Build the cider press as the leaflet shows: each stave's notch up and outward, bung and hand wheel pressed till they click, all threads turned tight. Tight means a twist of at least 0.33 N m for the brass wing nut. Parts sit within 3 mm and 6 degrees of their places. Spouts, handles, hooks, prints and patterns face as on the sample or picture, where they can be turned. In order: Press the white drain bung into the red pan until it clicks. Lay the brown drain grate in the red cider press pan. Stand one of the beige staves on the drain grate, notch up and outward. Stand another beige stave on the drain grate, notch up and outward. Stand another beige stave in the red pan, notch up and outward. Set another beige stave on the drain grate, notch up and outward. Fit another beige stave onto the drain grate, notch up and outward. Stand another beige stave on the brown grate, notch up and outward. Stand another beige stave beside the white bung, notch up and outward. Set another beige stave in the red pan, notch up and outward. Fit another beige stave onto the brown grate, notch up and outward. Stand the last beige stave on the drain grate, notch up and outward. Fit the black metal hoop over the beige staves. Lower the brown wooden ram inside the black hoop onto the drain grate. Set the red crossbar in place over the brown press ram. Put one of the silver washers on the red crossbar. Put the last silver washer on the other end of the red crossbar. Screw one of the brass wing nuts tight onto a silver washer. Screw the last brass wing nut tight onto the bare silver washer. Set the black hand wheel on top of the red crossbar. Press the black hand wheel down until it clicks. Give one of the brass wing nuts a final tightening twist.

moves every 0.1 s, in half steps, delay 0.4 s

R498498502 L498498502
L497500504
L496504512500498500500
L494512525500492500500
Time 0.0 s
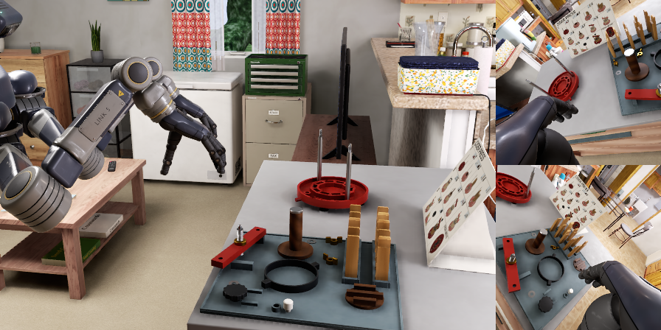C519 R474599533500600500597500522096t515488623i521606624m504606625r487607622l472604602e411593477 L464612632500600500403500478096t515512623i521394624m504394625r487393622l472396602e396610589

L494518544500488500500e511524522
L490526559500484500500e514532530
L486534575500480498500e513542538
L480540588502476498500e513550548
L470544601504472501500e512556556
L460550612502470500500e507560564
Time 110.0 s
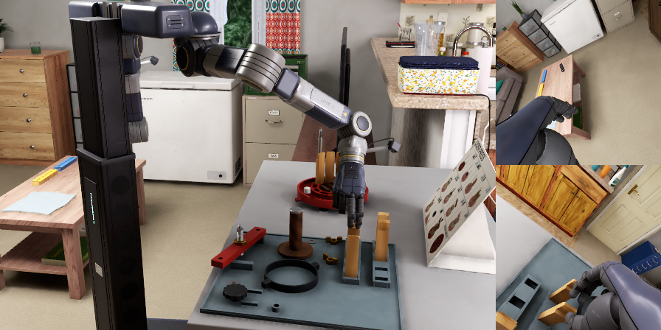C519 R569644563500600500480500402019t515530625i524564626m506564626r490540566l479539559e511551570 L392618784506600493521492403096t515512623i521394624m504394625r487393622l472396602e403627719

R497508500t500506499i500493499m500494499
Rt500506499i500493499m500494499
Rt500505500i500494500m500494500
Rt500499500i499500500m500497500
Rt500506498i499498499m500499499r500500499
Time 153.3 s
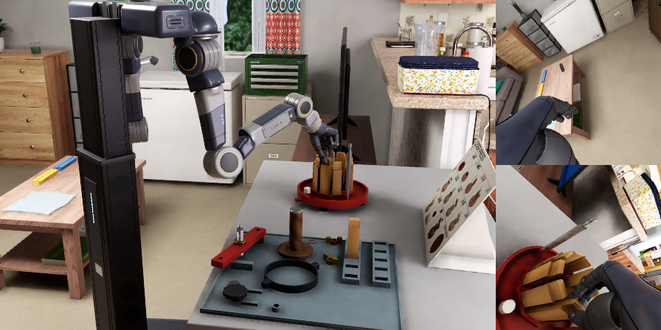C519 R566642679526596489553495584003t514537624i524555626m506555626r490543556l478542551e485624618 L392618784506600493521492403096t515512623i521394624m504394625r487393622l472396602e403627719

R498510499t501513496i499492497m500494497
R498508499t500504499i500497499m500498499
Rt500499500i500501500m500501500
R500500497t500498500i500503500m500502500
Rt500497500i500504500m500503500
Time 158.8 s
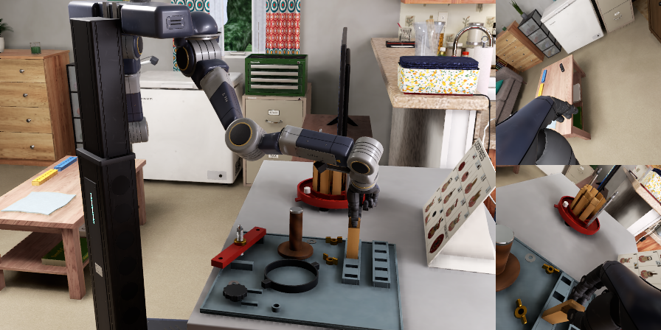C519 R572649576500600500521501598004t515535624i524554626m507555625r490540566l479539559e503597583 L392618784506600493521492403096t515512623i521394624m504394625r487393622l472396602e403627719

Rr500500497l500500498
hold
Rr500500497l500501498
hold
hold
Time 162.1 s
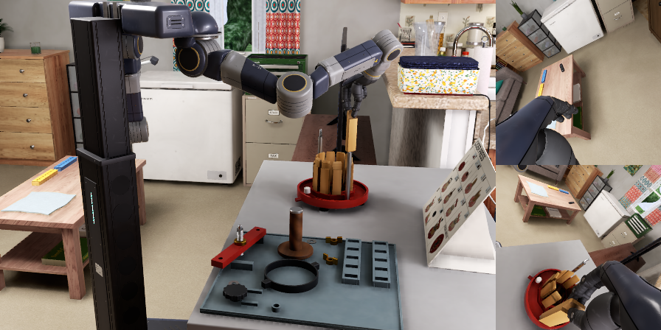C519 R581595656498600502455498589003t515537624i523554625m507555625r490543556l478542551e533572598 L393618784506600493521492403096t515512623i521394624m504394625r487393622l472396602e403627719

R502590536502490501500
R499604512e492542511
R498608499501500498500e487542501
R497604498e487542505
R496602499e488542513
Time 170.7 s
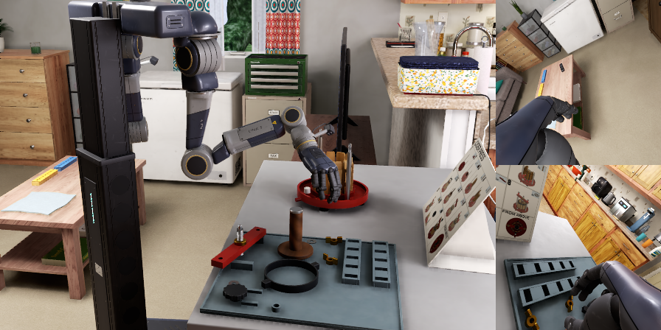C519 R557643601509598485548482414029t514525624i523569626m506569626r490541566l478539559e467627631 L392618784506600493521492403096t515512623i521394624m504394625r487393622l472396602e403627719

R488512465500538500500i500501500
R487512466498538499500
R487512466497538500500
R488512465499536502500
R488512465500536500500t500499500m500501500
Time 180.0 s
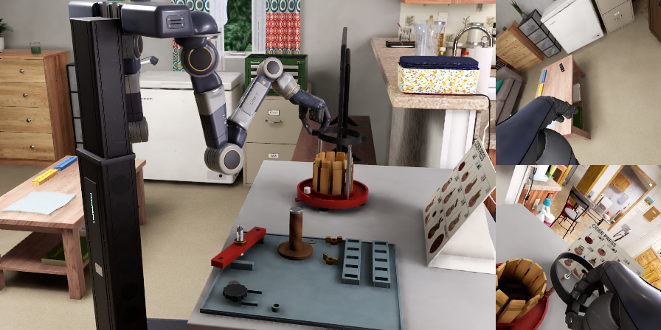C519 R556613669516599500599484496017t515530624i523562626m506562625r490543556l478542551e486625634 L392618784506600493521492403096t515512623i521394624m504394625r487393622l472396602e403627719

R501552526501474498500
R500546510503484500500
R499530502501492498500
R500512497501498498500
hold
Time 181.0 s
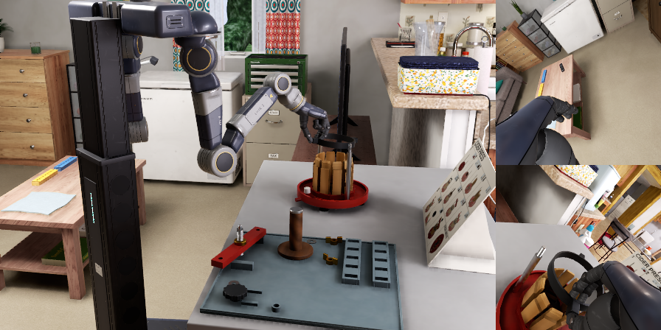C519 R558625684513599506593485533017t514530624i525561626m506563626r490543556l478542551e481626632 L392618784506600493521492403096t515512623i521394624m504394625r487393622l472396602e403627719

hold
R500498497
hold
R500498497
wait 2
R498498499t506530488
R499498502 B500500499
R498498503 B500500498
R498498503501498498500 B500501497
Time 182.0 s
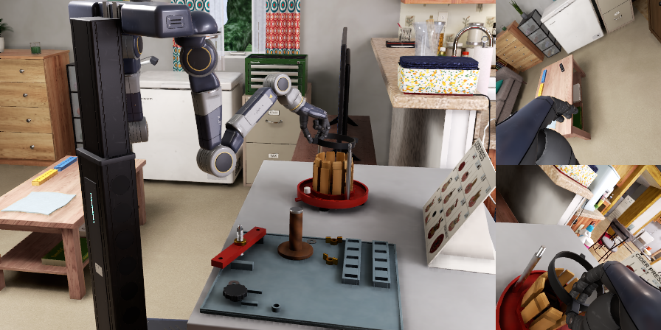C519 R558625684514599507593485533017t515530624i525561626m506562626r490543556l478542551e480626632 L392618784506600493521492403096t515512623i521394624m504394625r487393622l472396602e403627719

R497498505 B501501496
R497498508 B501501495
R498498510500498497500 B500500493
R498498510500496497500 B500500492
R495496511500496500500 B500500492
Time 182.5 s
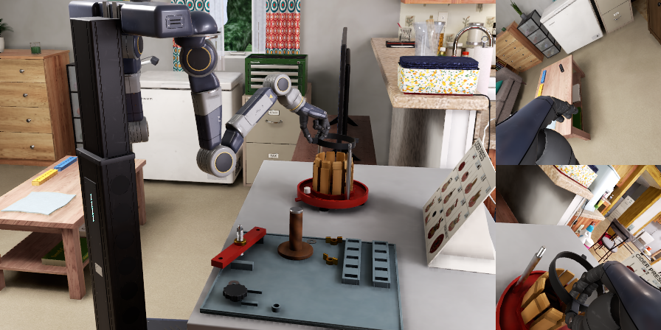C519 R558625684514599507593485533017t516530624i525562626m506562625r490543556l478542551e480626632 L393618784506600493520492402096t515512623i521394624m504394625r487393622l472396602e403627719

R495496514500496500500 B500501491
R495498518501496498500 B500501489
R495498518501496498500 B501501488
R494498520501494498500 B501501488
R496498521500494500500 B500501487
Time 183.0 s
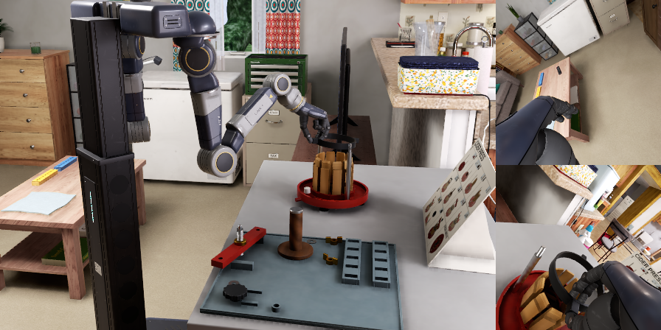C519 R558625684514599506593485533017t516530624i525562626m506562625r490543556l478542551e481626631 L396618785505600492517492402096t515512623i521394624m504394625r487393622l472396602e405627720

R495498523500494500500 B500501486
R493496524501494498500 B501501485
R492498525501494498500 B501501484
R493498528501494498500 B501502483
R493498528501492498500 B500502483
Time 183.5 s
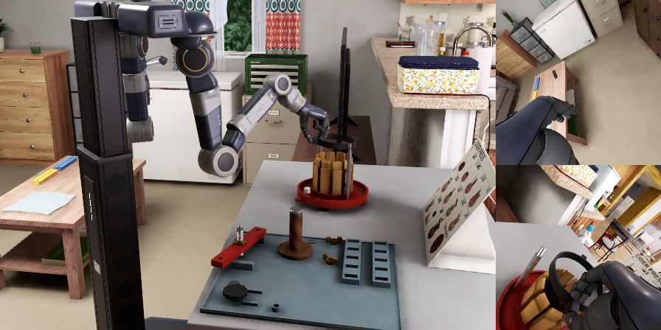C519 R558625684514599506593485533017t516530624i525562626m506562625r490543556l478542551e481626629 L402618787505600492513492401096t515512623i521394624m504394625r487393622l472396602e407627721

R493496530501492498500 B500501482
R492496532502492501500 B501501481
R494498530502492501500 B501502480
R493498532501492498500 B501502480
R493498534501492498500 B501501479
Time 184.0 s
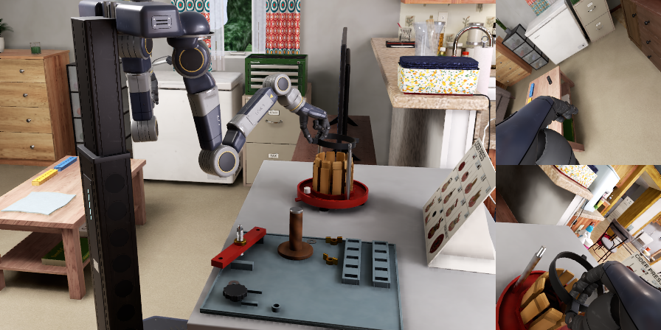C519 R558625684514599506593484533017t516530624i525562626m506562625r490543556l478542551e482625627 L410618789505600492506492401096t515512623i521394624m504394625r487393622l472396602e411627723

R491496535501492498500 B501501478
R491498535501492498500i496483493 B501502478
R492498536500492500500e523494503 B501502478
R492498538500490500500 B501502477
R492496540501490498500 B500502476
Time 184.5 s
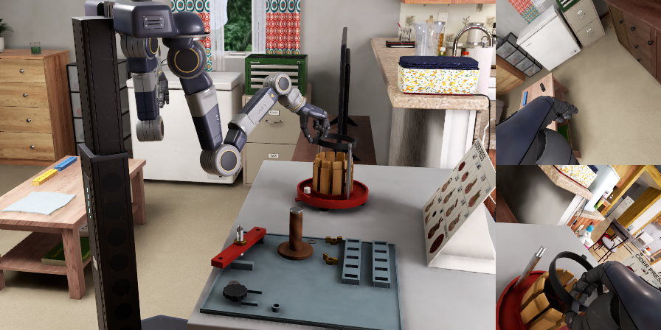C519 R558625684514599507593485533017t516530624i525562626m506562625r490543556l478542551e483624625 L420618790504600491499492400096t515512623i521394624m504394625r487393622l472396602e416627724

R490498541501490498500 B500502476
R489498539501490498500 B501502476
R490496539502490501500 B501502476
R492496541502490501500t503530488 B501502476
R491498541501490498500 B501502475
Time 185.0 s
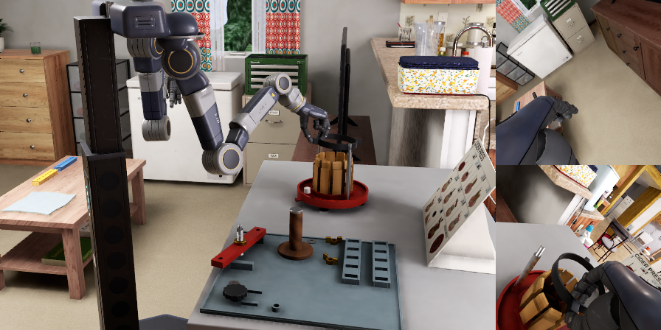C519 R558625684514599506593485533017t517530624i523562626m506562625r490543556l478542551e485623622 L431618791503600491490492401096t515512623i521394624m504394625r487393622l472396602e421627725

R490498541500490498500 B501502475
R490496541500490498500 B501502475
R489498541500490498500 B501502475
R490498541502490498500t502530488 B501502475
R491498541502490500500 B501502475
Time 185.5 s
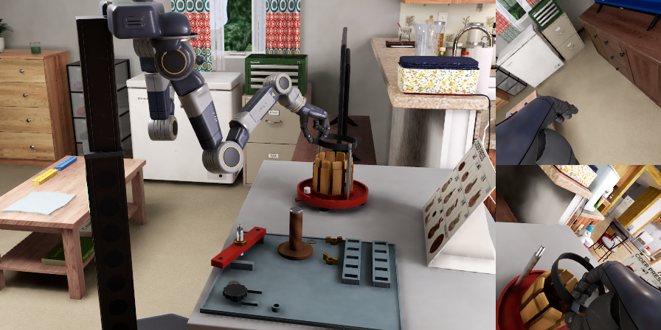C519 R558625683514599506593485533017t517530624i523562626m506561625r490543556l478542551e485621620 L443618790502600491481492402096t515512623i521394624m504394625r487393622l472396602e427627726

R490498541500492500500 B501502475
R490496541500490498500 B501502475
R490498539500490498500 B501501476
R490496539502490498500e519488508 B501501476
R491498537502490500500 B501502476
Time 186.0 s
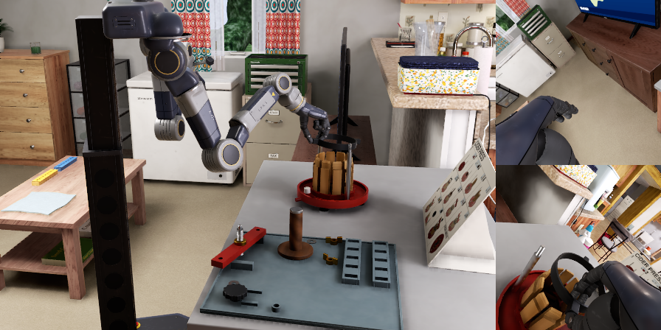C519 R558625683514599507593485532017t516530624i523562626m506562625r490543556l478542551e485619618 L455618789502600491471492405096t515512623i521394624m504394625r487393622l472396602e433627726

R492498536500492500500 B501502476
R490498540500492498500 B501502477
R489496540500490498500 B501502477
R490496536500490498500 B501502478
R493496536502492498500 B501502478
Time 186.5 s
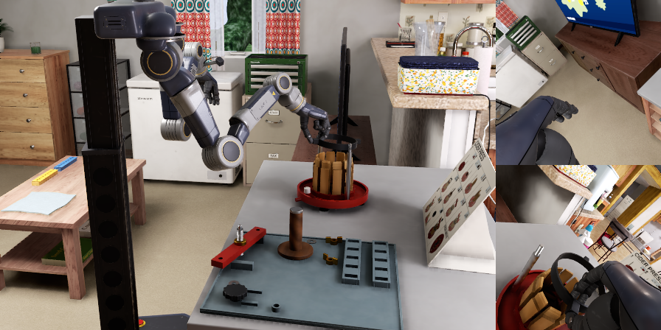C519 R558625683514599507593485532017t516530624i523562626m506562625r490543556l478542551e485616616 L465618786501600491464492407096t515512623i521394624m504394625r487393622l472396602e439627726

R491498534502492500500 B500502479
R492498532500492500500t502530488 B500501479
R492496533500492498500 B501501480
R490498531502492498500 B501502480
R493498529502492500500 B501502481
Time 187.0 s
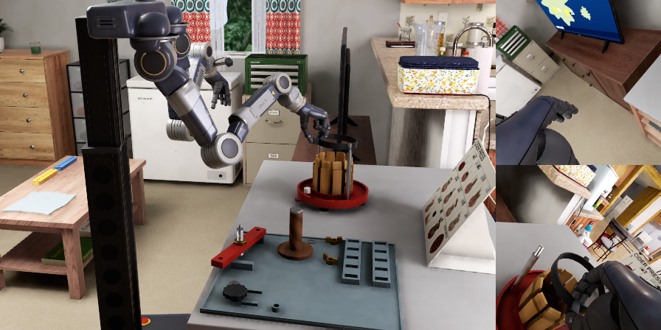C519 R558625683514599506594484532017t516530624i523562626m506562625r490543556l478542551e485614615 L477618783500600491455492411096t515512623i521394624m504394625r487393622l472396602e444627725

R493496531500492500500 B501501482
R494496529500494498500 B501501483
R491498525502494498500 B500501483
R491498524502494498500 B500501484
R494496523500494498500 B501501485
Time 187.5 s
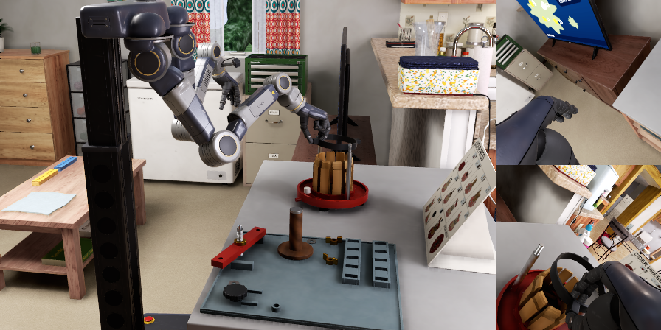C519 R558625683514599507594485532017t515530624i522562626m506562625r490543556l478542551e483613614 L485618779499600491449492414096t515512623i521394624m504394625r487393622l472396602e449627724

R494496523500494500500 B501501486
R496498521502494500500 B500501487
R493498518 B500501488
R493496516500496498500 B501501489
R495496515500496498500 B501501490
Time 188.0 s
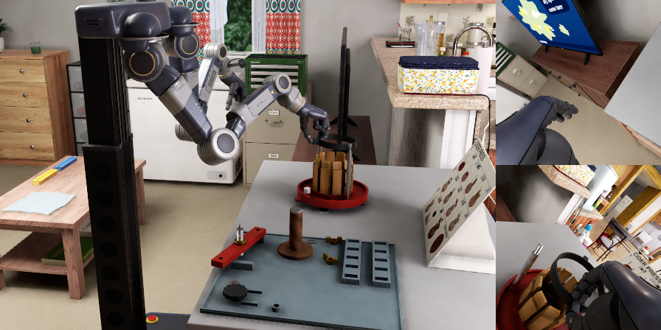C519 R558625682514599506594484532017t515530624i522562626m506562625r490543556l478542551e483611614 L493618775499600491443492418096t515512623i521394624m504394625r487393622l472396602e453627723

R495498513500496500500 B500501491
R495498512 B500501492
R495496512501498498500 B500501493
R496496509501498498500 B500500494
R497498505t501530488i499483494m499487494 B500500495
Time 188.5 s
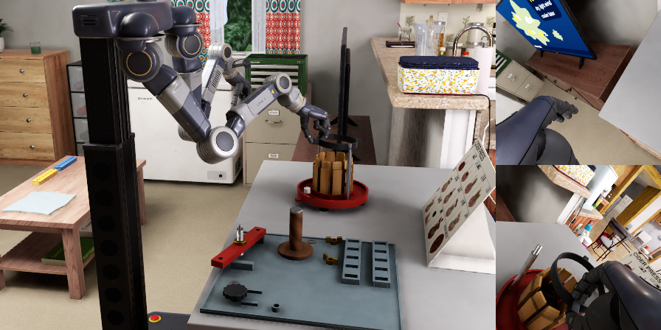C519 R558625682514599506594485532017t515530624i522562626m506562625r490543556l478542551e482610614 L498618773498600491440492421096t515512623i521394624m504394625r487393622l472396602e455627722

R497498503500498500500 B500500496
R497498503 B500501497
hold
R496496501t505529488i497485494m500484492 B500500499
hold
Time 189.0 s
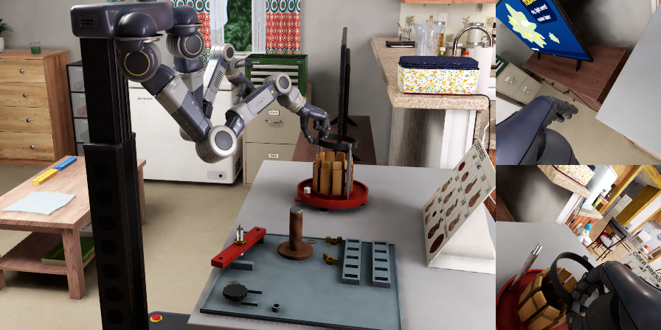C519 R558625682514599506594485531017t515530624i524562626m506562625r490543556l478542551e481609614 L500618771498600491438492422096t515512623i521394624m504394625r487393622l472396602e457627721

hold
hold
R498498499
hold
hold
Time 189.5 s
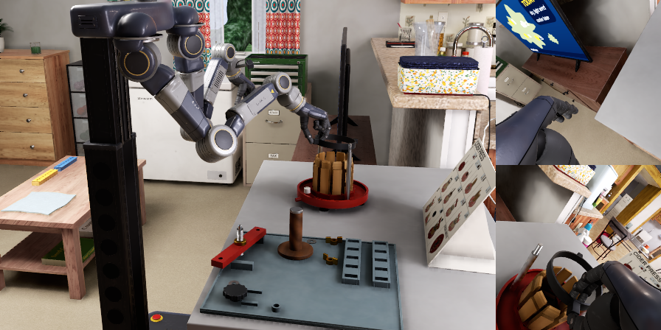C519 R558625682514599506594485531017t513530624i524561626m506563626r490543556l478542551e481609614 L501618771498600491438491422096t515512623i521394624m504394625r487393622l472396602e457627721

Rt506529488
hold
hold
R496514501
R495528505501498498500i497483493
R495534505
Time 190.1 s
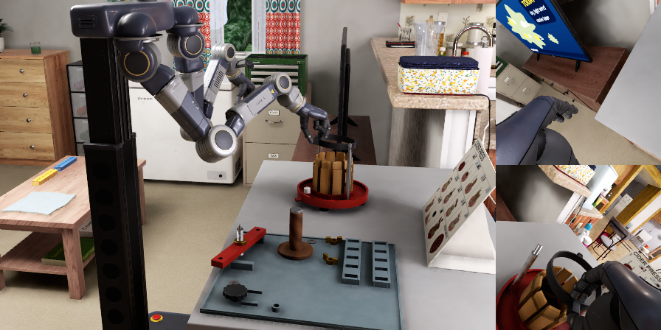C519 R558625682514599506594485531017t513530624i524561626m507563626r490543556l478542551e481609614 L501618771498600491438491422096t515512623i521394624m504394625r487393622l472396602e457627721

R497526503
R496516501500498500500
hold
hold
Rt506530488
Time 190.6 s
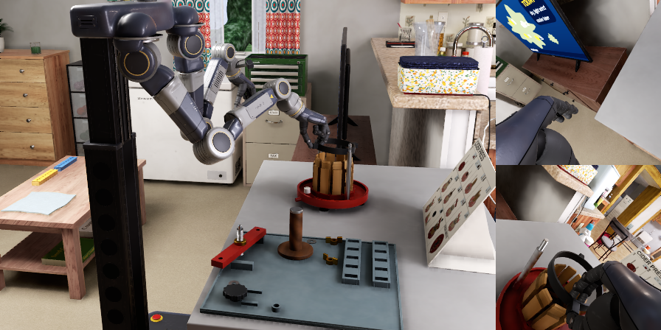C519 R558630683514599506594484532017t514530624i524561626m507563626r490543556l478542551e479611614 L500618771498600491438492422096t515512623i521394624m504394625r487393622l472396602e457627721

hold
hold
hold
R497496497
hold
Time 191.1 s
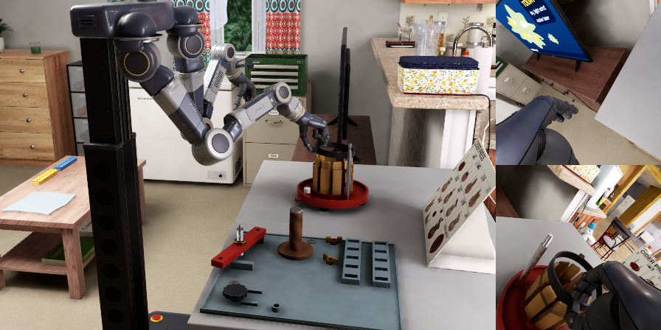C519 R558632684514599506593485533017t515530624i524562626m507563626r490543556l478542551e479611614 L500618771498600491438492422096t515512623i521394624m504394625r487393622l472396602e457627721

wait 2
R496504499499498498500
R496512501497496497500
R498520501
R498522499
R497524497
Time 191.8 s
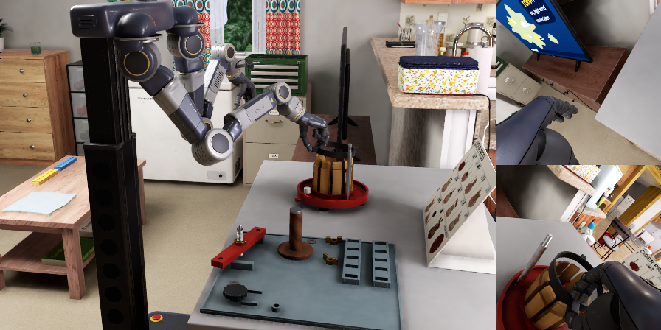C519 R558632683514599506593485533017t515530624i524562626m506563625r490543556l478542551e478611614 L500618771498600491438492422096t515512623i521394624m504394625r487393622l472396602e457627721

R498520499
R498510499
hold
R498498499
hold
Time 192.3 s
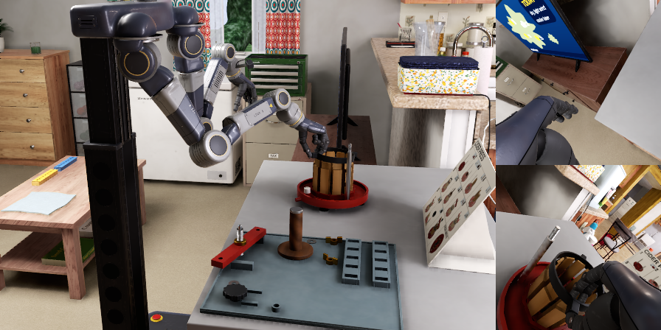C519 R558638683515599505593485535017t516530624i524562626m506563625r490543556l478542551e477613614 L501618771498600491438491422096t515512623i521394624m504394625r487393622l472396602e457627721

R498498499500500500500t504523492i498487496m499488495
Rt501508498i499496499m500496499
Rt500499500i500501500m500501500
Rt500498500i500502500m500502500
Rt500497500i500503500m500503500
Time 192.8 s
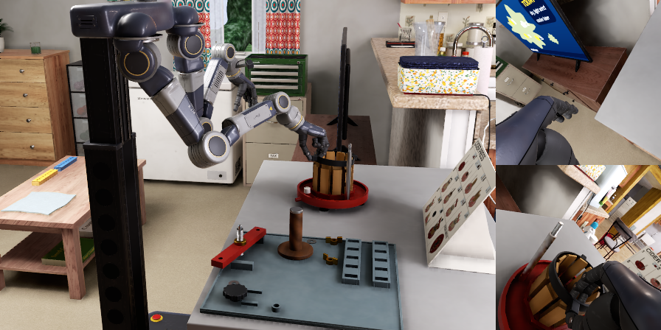C519 R558640684515599505593485534017t516530624i524562626m506563625r490543556l478542551e476613614 L500618771498600491438492422096t515512623i521394624m504394625r487393622l472396602e457627721

Rt500497500i500504500m500504500
Rt500497500i500505499m500504499r500498504l500498504
Ri500503499r500499504l500499503
Rr500498507l501498506
hold
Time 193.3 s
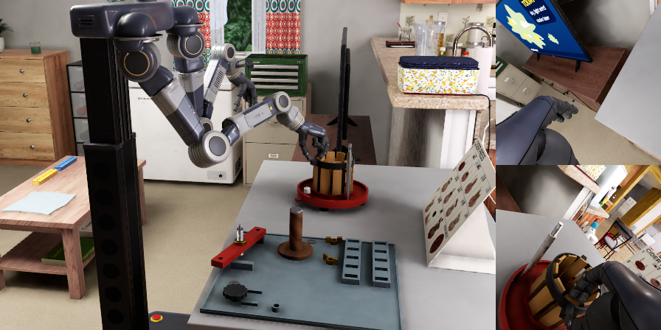C519 R558639684515599505593485535023t516527624i524565626m507566626r490543556l478542551e476613614 L500618771498600491438492422096t515512623i521394624m504394625r487393622l472396602e457627721

Rt499500500r500500503l500500503
Rr500500502l500500502
R498496499r500500502l500500502
R498490499
R498486499r500500502
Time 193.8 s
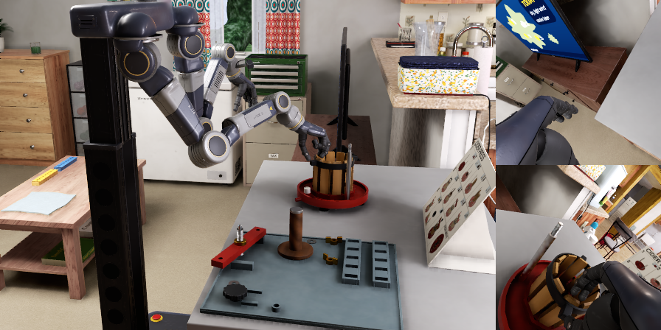C519 R558640684515599505593485535029t515525624i524569625m507569625r490541563l479539557e476613614 L500618771498600491438492422096t515512623i521394624m504394625r487393622l472396602e457627721

R498488499
hold
hold
hold
R496482493
R493464483t500499500i500501500m500501500
